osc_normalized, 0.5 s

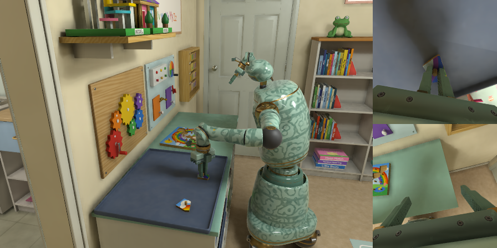R 391 -397 298, 56 0 -83, 1 -100 0, 110. L 424 525 29, -1 1 -100, -65 -76 0, 14. Base. Camera 214 1615 686, 24 -91 -34, -97 -25 -1

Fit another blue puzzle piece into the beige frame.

[0.000, 0.000, 0.000, 0.000, 0.000, 0.000, -1.00, 0.009, -0.010, 0.090, 0.000, 0.003, 0.048, 1.00, 0.000, 0.000, 0.000]
